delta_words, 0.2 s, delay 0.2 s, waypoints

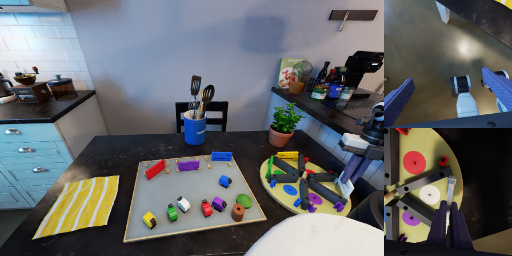R 552 445 379, -4 100 -8, 88 0 -47, 6. L -362 326 22, 0 100 0, 74 0 67, 128. Base. Head -42 31. Camera 526, 0 51 86, 100 0 0

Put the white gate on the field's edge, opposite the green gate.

R left 2 down 20 near 4 tipaway 4 tipright 2 close 6 L right 1 near 1
